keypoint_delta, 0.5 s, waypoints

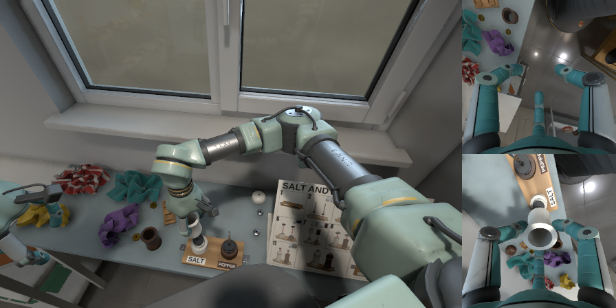R -115 555 299, 1 100 0, -87 1 -49, 45, tips 0 -29 146, 28 16 146, -26 15 146. L -346 371 157, 0 100 1, 70 0 -71, 60, tips 0 38 147, 33 -19 147, -33 -19 146. Base. Head -21 44. Camera 751, 0 70 72, 100 0 0

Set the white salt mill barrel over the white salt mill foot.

R501542500485500493511500507t500514495i484490494m517490493 L501500500503500497497499504t500500500i500500500m500500501 B500500500
